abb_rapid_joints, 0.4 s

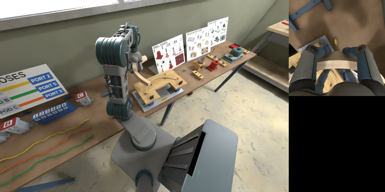R joints 8 55 11 96 1 73 32, 392 -358 1036, 0 -1 -100, -11 -99 1, 50, tips 0 -36 157, 36 0 157, 0 33 157, -34 0 157. Torso joints 585. Base. Head -55 55. Camera -18 104 1546, 33 -47 -82, -82 -57 0
MoveAbsJ [8.5,54.6,11.4,95.5,0.7,72.6,32.4], vmax, fine, tool0;
g_MoveTo 49.8;
Set_thumb [0.0,-35.6,157.1];
Set_index [36.0,0.0,156.9];
Set_middle [0.0,33.2,156.7];
Set_ring [-34.0,0.0,157.0];
Set_torso [584.6];
Set_base [0.0,0.0,0.0];
Set_head [-55.0,55.2];

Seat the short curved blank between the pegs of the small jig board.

MoveAbsJ [11.4,57.8,10.2,93.8,2.3,75.2,42.4], vmax, fine, tool0;
g_MoveTo 34.7;
Set_thumb [0.0,-14.7,149.1];
Set_index [6.0,-6.0,142.9];
Set_middle [4.0,13.2,148.7];
Set_ring [-9.5,-7.0,146.0];
Set_base [-0.1,0.0,0.0];
